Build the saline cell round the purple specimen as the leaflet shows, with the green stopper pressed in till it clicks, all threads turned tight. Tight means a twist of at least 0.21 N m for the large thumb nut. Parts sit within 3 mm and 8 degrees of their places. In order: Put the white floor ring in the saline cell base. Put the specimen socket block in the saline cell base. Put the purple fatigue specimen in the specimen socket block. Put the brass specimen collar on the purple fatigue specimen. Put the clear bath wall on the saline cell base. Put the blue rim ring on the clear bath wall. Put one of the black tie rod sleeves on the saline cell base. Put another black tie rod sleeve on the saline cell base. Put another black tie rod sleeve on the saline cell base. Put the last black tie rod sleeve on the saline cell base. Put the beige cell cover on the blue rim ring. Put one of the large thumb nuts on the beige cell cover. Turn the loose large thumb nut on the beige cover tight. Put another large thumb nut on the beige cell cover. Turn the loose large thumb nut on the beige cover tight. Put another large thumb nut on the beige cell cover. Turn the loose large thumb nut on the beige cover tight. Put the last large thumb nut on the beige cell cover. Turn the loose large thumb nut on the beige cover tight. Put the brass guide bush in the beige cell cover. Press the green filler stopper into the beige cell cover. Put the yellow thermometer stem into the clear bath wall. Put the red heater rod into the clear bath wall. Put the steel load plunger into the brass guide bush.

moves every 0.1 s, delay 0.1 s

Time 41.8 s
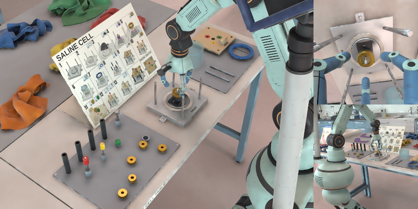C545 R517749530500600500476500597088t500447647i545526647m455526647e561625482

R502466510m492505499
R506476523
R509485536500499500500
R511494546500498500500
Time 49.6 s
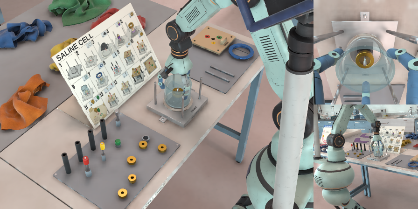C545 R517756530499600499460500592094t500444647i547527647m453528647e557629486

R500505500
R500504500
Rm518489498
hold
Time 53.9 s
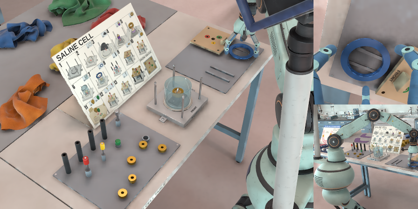C545 R590772607500600500425500566124t500430647i561535646m439535647e588664532

R500507500
hold
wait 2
Rt500506500i495498500m503498500
hold
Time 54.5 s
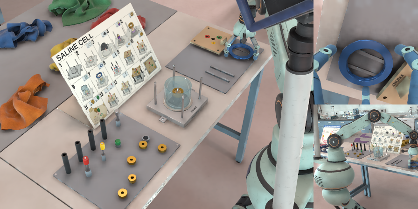C545 R590774607500600500425500566123t500431647i560534646m440535647e588665532

Ri495498500
Ri495497500m503498500
Rt500501500i495497500m503498500
Rt500496500i495497500m503498500
Rt500496500i495497500m503498500
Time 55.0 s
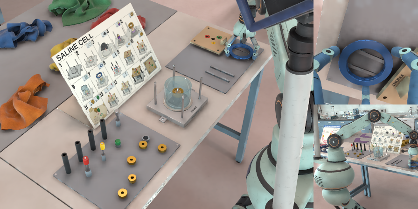C545 R590774607500600500425500566111t500436647i553531646m444532647e588665532

Ri495497500m503498500
Ri495497500m503498500
Ri495497500m504498500
Rt500506500i497498500m503499500
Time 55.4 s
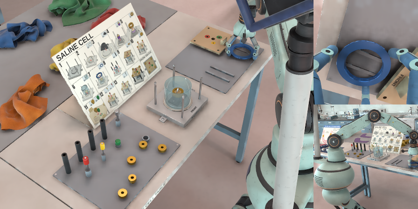C545 R590774607500600500425500566108t500432647i549528646m446531647e588665532

Rt500510500i492496500m508496500
Rt500514500i488493499m512493500
Rt500513501i485491499m515491500
R500495500
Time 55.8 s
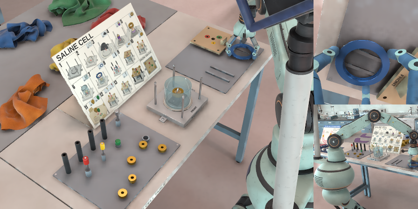C545 R590774607500600500425500566102t500436647i546527646m449530647e588665532

R500487500
R497479496
R491474489
R483472481
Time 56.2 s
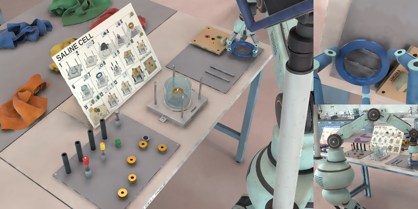C545 R589767606500600500425500566101t500436647i545527646m449530647e587659529

R476473474
R471475468
R468478465
R467480464
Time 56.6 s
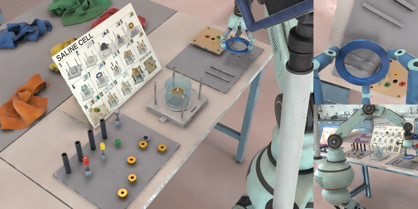C545 R578756594500600500425500566101t500436647i545527646m449530647e581645518

R467482464
R467483464
R467484464
R467485464
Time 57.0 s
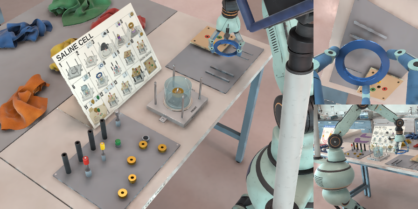C545 R563748578500600500425500566101t500436647i545527646m449530647e575634505

R467486463
R466486463
R465487463
R466488463500500501500
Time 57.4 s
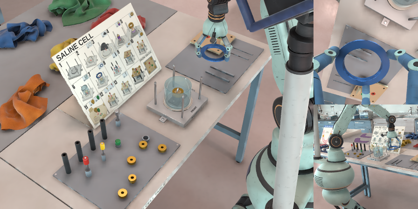C545 R548742563501600500425500566101t500436647i545527646m449530647e571627493

R466490463
R465491462
R465494462
R466499463
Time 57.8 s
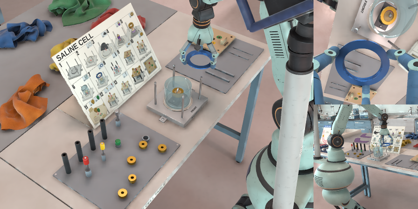C545 R533737546500600501425500566101t500436647i545527646m449530647e568623483

R468504465
R473511471
R480518478
R487521487
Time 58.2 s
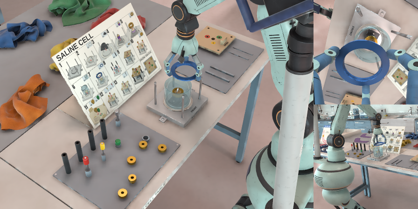C545 R520741532500600501425500566101t500436647i545527646m449530647e564624480

R494520494i486493499m514492500
R498513499
R500506500
hold
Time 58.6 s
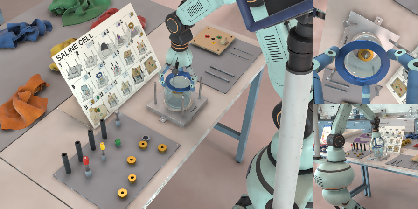C545 R517748530500600500425500566101t500436647i545527646m449530647e561626482

hold
hold
R499500501
R498501501
R496502501499500500500
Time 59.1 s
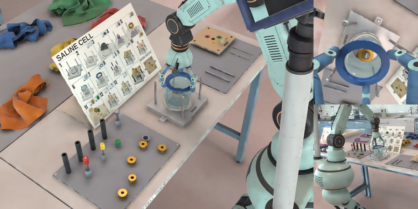C545 R517748530500600500425500566101t500436647i545527646m449530647e561626482

R496503501
R497504501
R499504500
R500504500
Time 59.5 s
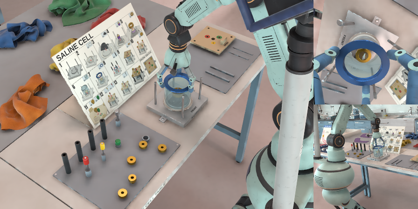C545 R515749530500600499425500566101t500436647i545527646m449530647e559627483

R500505500
R500504500i486491499m515493500
hold
hold
